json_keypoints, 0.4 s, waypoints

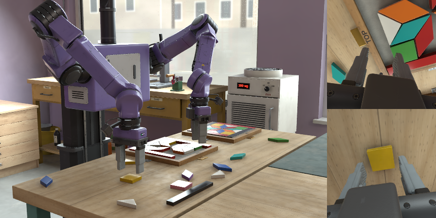R 441 -326 43, 0 0 -100, 100 7 0, 60. L 455 37 62, 0 0 -100, -84 54 0, 46. Base. Camera 1298 -1292 445, -59 79 -17, 80 60 -1
{"right": {"points": [440.6, -325.5, 163.2, 401.1, -328.4, 43.1, 481.0, -323.0, 43.4]}, "left": {"points": [455.5, 37.7, 181.6, 427.3, 55.0, 61.7, 482.7, 19.7, 61.5]}, "base": [0.0, 0.0, 0.000]}

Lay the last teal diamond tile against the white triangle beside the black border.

{"right": {"points": [440.7, -325.6, 163.1, 401.1, -328.4, 43.0, 481.1, -323.0, 43.2]}, "left": {"points": [558.4, 65.2, 179.8, 525.2, 67.8, 59.9, 590.7, 63.2, 59.6]}}
